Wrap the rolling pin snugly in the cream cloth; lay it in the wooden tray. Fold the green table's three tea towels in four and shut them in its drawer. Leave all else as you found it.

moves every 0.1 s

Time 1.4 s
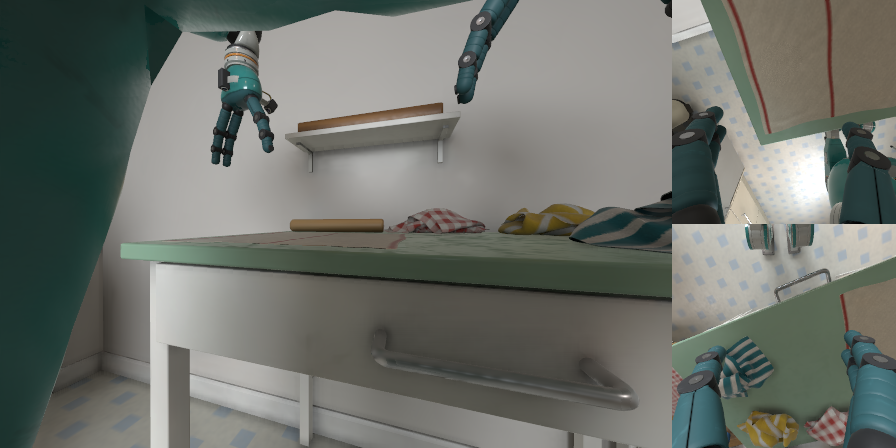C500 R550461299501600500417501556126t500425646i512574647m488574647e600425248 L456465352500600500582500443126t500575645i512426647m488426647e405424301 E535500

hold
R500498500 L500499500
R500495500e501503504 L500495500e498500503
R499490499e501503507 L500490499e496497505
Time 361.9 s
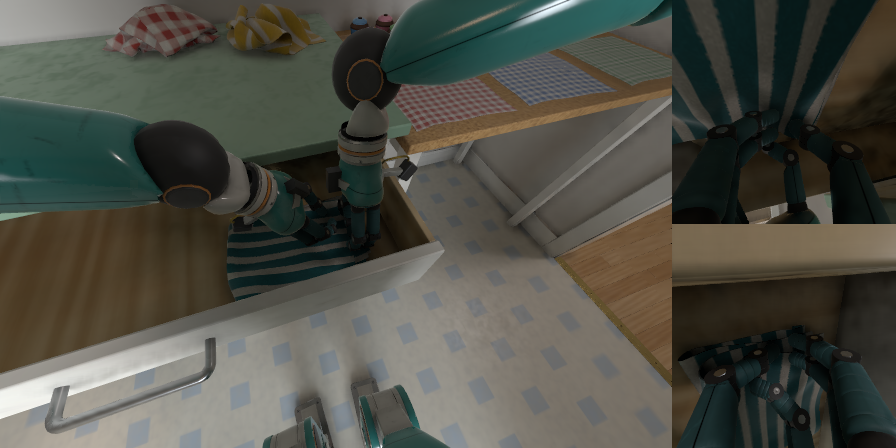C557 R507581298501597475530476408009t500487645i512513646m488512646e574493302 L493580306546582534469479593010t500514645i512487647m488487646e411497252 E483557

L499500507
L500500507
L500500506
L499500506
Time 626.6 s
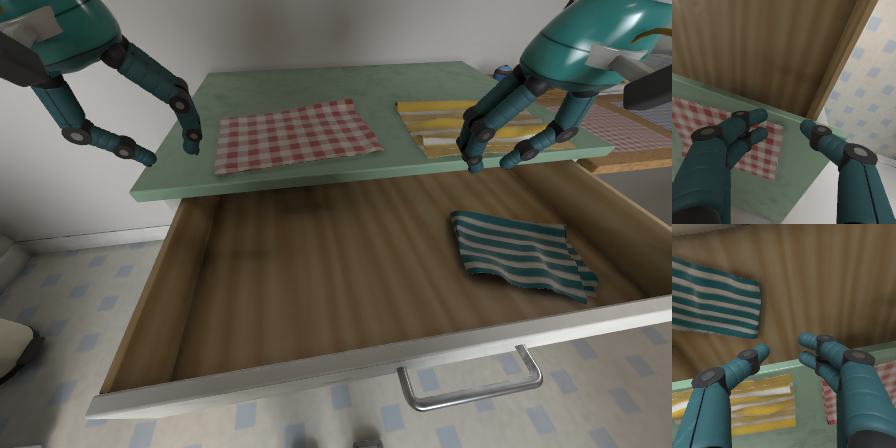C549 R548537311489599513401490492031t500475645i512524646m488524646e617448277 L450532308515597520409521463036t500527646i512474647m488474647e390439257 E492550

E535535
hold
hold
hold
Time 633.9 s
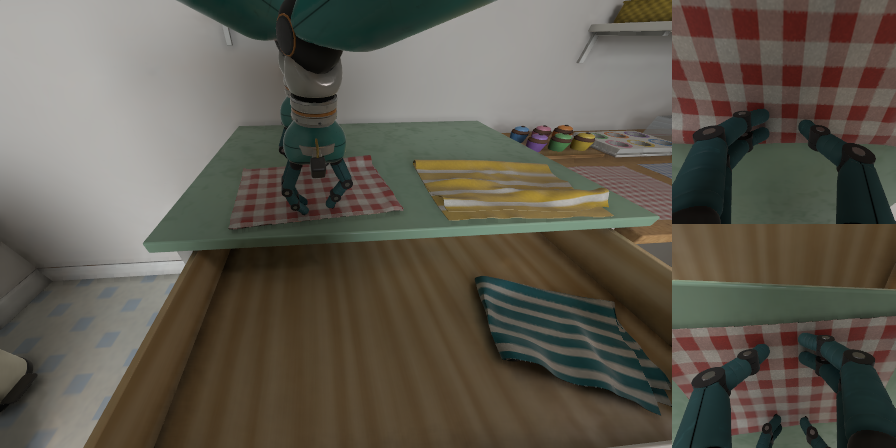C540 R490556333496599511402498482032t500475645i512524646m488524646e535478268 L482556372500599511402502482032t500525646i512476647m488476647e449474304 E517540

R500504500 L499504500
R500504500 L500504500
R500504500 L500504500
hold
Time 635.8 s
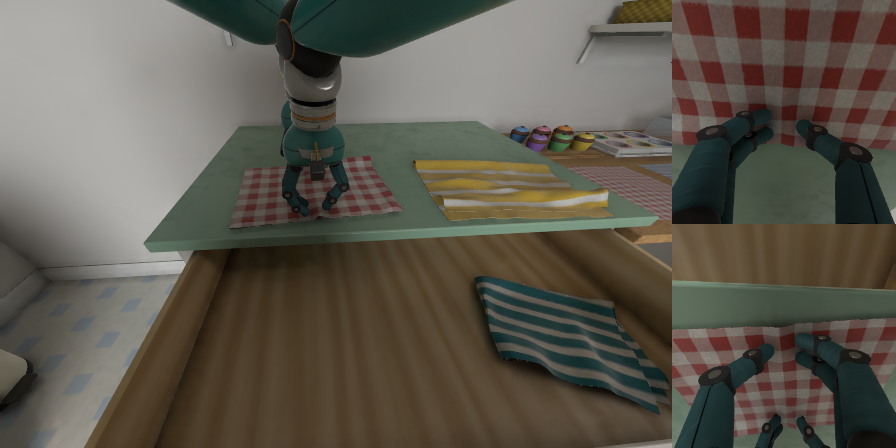C540 R489557333495599511402497482022t500481646i512520646m488520646e534479268 L482557373501599511402503482024t500521646i512479646m488481647e450476304 E517540

Rt500506499m500496500 Lt500494500i500505500m500505500
Rt500506500i500501501m500496500 Lt500494500m500505500
Rm500496500 Lt500494500i500504501m500505500
Rt500505500m500495500 Lt500494499i500505500m500506500
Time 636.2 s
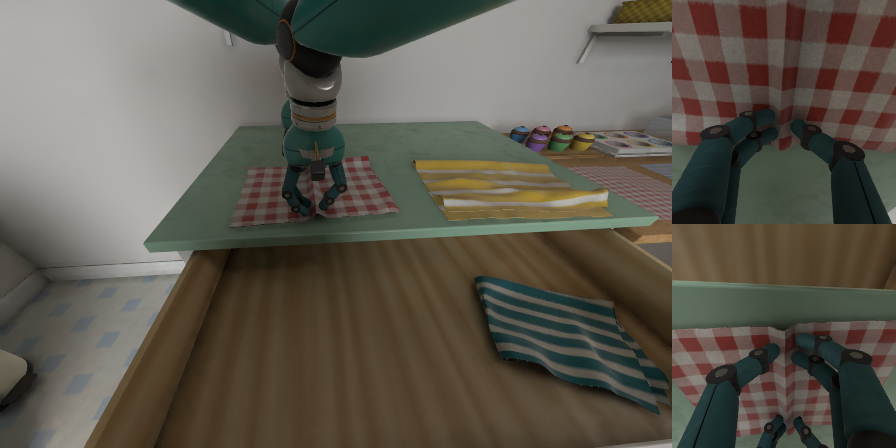C540 R490557333495599511402497482014t500487646i512521646m488515646e534479268 L482557373501599511402503482014t500515646i512483646m488487647e450476304 E517540

Rt500505500m500495500 Lt500494499i500505500m500506499
Rt500506499m500495500 Lt500494500i500505500m500506500
Rt500506499m500495500 Lm500505500
Rt500506500m500495500 Lt500495500i500504501m500505500
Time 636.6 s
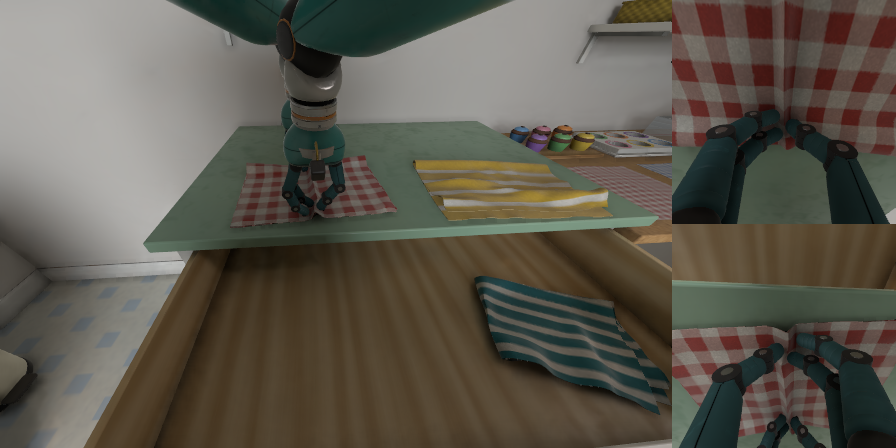C540 R490557333495599511402498482007t500492646i512522646m488510647e534479268 L483557373501599511402503482003t500510646i512488646m488492647e450476304 E517540

Rm500494500 Lt500493499i500504500m500507499
Rt500501499m500494499 Lt500498499i500505500m500507499
Rt500506497i500496499m500494498 Li500506500m500503499
R501505500499500499500t500515492i500489497m500488494 Lt500496498i500501499m500504498
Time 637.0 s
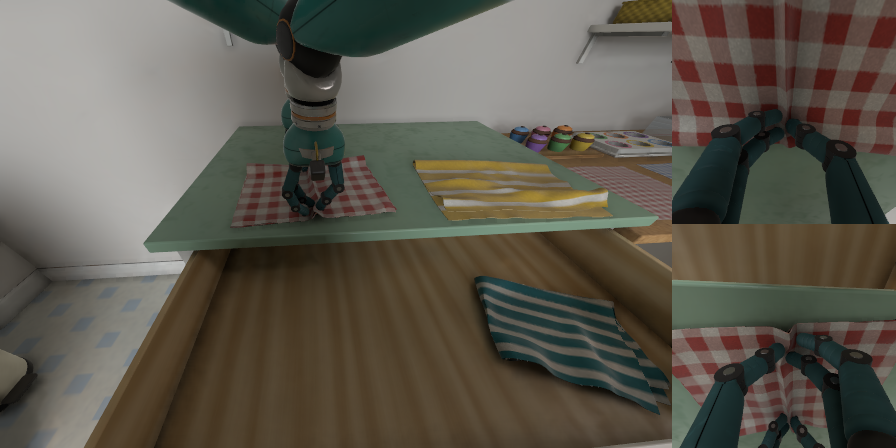C540 R490557333496599511402498481005t500493646i512521646m488509647e534479268 L483557373501599512402503482002t500511647i512491647m488494648e450476304 E517540

Rt500523488i500483495m500483492 Lt500487494i500506497m500510495
Rt500523486i500483494m500481490 Lt500479490i500512495m500516493
Rt500522487i500486495m500481491 Lt500474486i500517493m500521490
Li500516493
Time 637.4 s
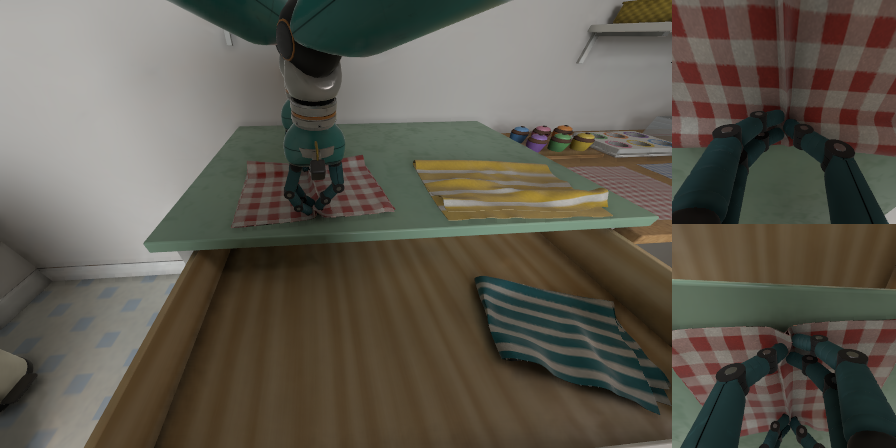C540 R490557333496599511402498481000t500496645i512516645m488509647e534479268 L483557373501599512402503482000t500508646i512493646m488494648e450476304 E517540

hold
hold
hold
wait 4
R501502499 L499502501
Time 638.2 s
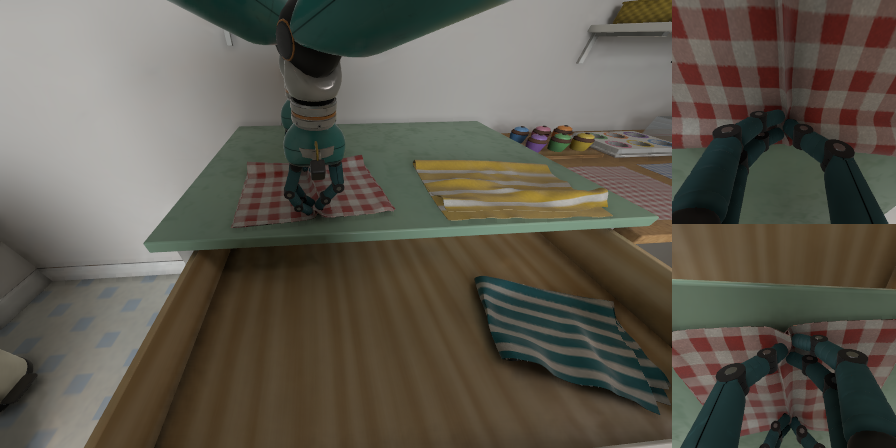C540 R490557333496599511402498481000t500496645i512516645m488509647e534479268 L482557373500599512402503482000t500507646i512493646m488493648e449476304 E517540

R501500499 L499500501
R500499500 L499498500
R500497500 L499496500
R500496499 L499495501
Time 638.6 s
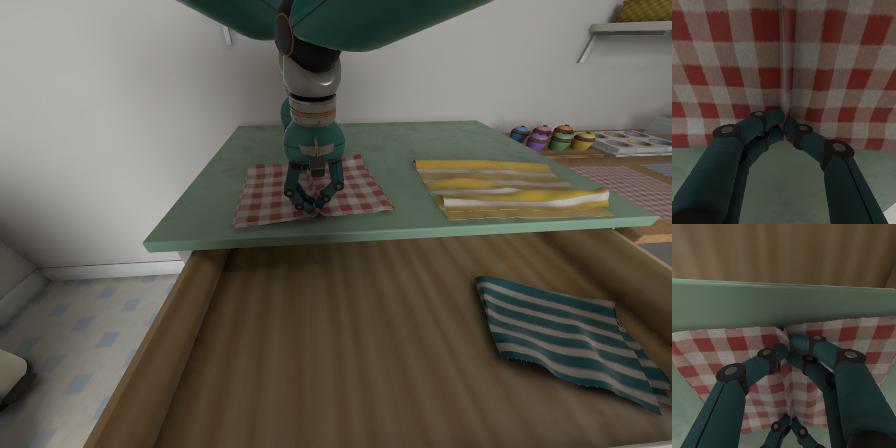C540 R490556333496599510402498481000t500496645i512514644m488510647e534478268 L482556373500599511402502482000t500507646i512493646m488493648e448474304 E517540

R501495499 L500495500m500521489
R501493499 L500493499
R500490499 L500490499
R500488498 L500488499e496488502
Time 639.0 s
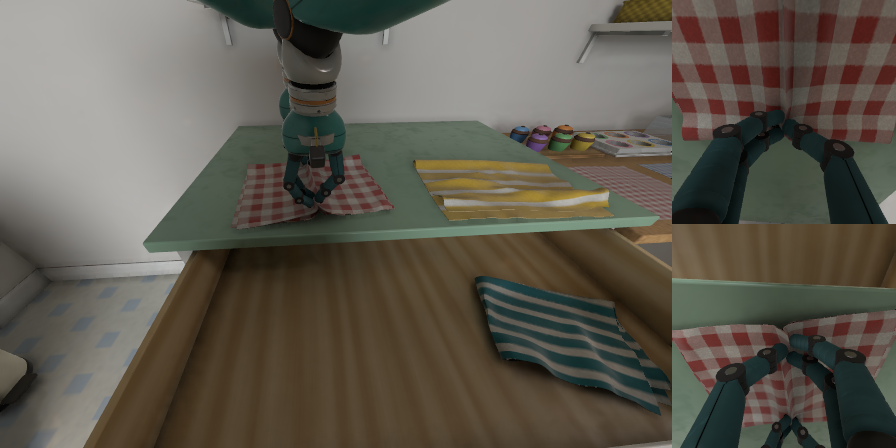C540 R490552333496599510402498481000t500496645i512514644m488510647e536475269 L482552373500599511402502482000t500507646i512493646m488493648e447471304 E517540

R500488498 L500488499e496488502
R500489499 L499489499e496490501
R500490499 L499490499
R500494499 L500494499
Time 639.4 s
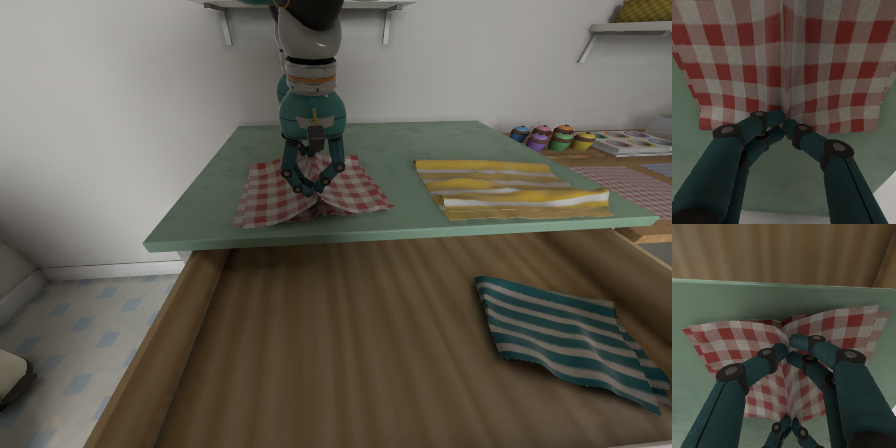C540 R490546332497599511402499481000t500496645i512514644m488510647e539472270 L482546372500599512402503482000t500507646i512493646m488493648e445466305 E517540

R500499499
hold
hold
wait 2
R499502499 L500502499
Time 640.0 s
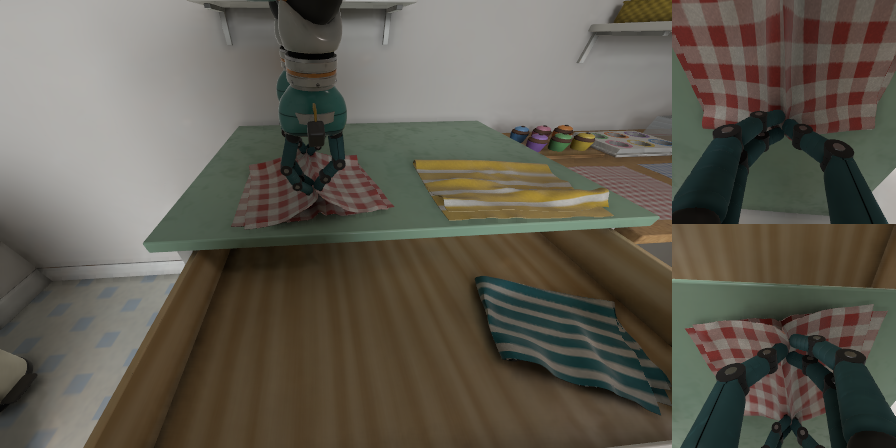C540 R490546332496599510402498481000t500496645i512514644m488510647e539471270 L482546372500599511402502482000t500507646i512493646m488493648e445466305 E517540

R499503498 L500503499
hold
hold
hold
R500506500 L500506500
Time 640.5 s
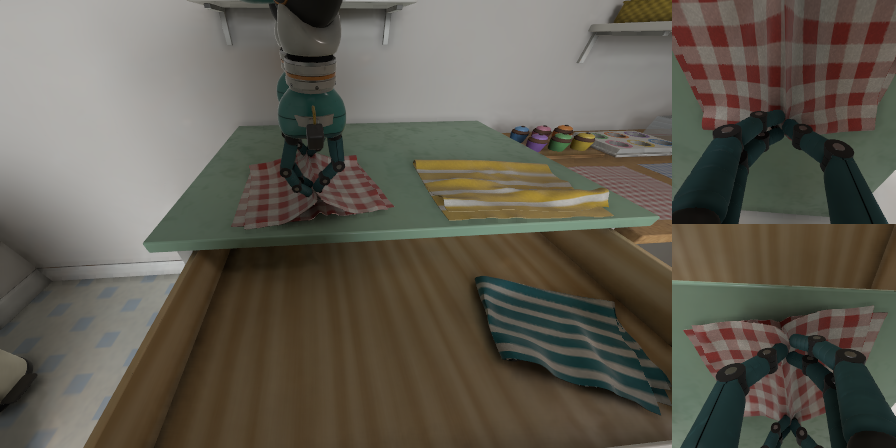C540 R490546332497599510402498481000t500496645i512514644m488510647e539472270 L482546372500599511402502482000t500507646i512493646m488493648e444466305 E517540

R500512501 L500512501499500500500
R500514500499500500500 L500515501
R500514501499500499500 L500514501
R500513501 L500513501
